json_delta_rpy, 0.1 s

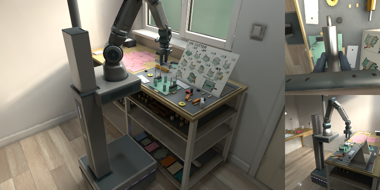R 433 -40 178, 0 0 -100, 100 1 0, 31. Base. Camera -501 -1021 738, 51 68 -52, 79 -61 -2

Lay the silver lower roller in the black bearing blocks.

{"arm": {"position": {"x": -8.8, "y": -15.8, "z": -8.6}, "grip": 0.00}}
